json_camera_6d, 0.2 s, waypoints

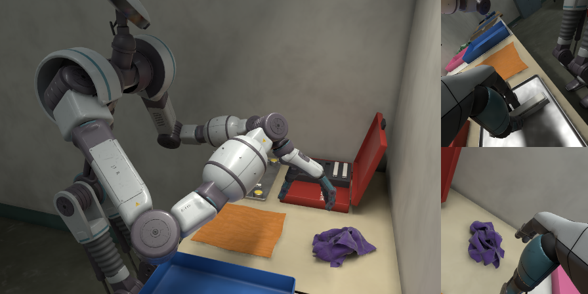R 260 158 1167, 0 92 38, 94 12 -31, 119, tips 21 -14 152, 30 130 154, 6 130 155. L 107 155 1650, -1 94 34, 28 -32 90, 14, tips 22 -39 153, 30 -75 154, 6 -74 155. Base. Camera 802, 0 -92 -38
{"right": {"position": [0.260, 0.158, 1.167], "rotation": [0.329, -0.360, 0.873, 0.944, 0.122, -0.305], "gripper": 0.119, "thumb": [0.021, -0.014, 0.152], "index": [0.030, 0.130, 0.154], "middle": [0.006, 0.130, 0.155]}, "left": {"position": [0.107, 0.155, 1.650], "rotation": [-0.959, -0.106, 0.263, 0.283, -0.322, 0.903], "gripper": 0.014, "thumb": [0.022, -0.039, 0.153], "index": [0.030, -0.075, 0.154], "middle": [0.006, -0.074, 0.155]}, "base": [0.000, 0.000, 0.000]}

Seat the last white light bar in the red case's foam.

{"right": {"position": [0.260, 0.159, 1.167], "rotation": [0.329, -0.361, 0.873, 0.944, 0.122, -0.305], "gripper": 0.119, "thumb": [0.021, -0.014, 0.152], "index": [0.030, 0.130, 0.154], "middle": [0.006, 0.130, 0.155]}, "left": {"position": [0.107, 0.155, 1.650], "rotation": [-0.959, -0.106, 0.263, 0.283, -0.322, 0.903], "gripper": 0.000, "thumb": [0.024, -0.056, 0.148], "index": [0.030, -0.064, 0.151], "middle": [0.006, -0.067, 0.151]}, "base": [0.000, 0.000, 0.000]}
